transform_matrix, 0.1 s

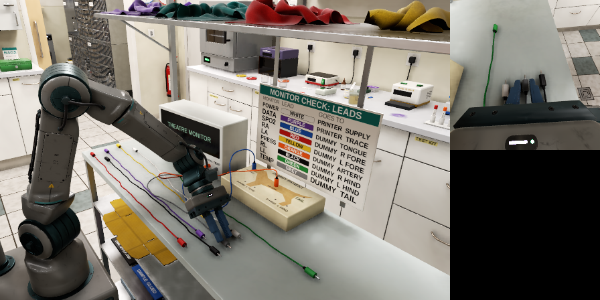R 414 -269 886, 1 -70 -71, -100 -2 0, 19. Base. Camera -20 -827 1437, 56 72 -40, 79 -61 1
matrix: 0.017 -1.000 0.015 0.414 -0.709 -0.023 -0.704 -0.269 0.705 0.002 -0.710 0.886; gripper: 0.019
base: 0.000 0.000 0.000

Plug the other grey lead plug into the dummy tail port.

matrix: 0.015 -1.000 0.013 0.414 -0.709 -0.020 -0.704 -0.269 0.705 0.002 -0.710 0.880
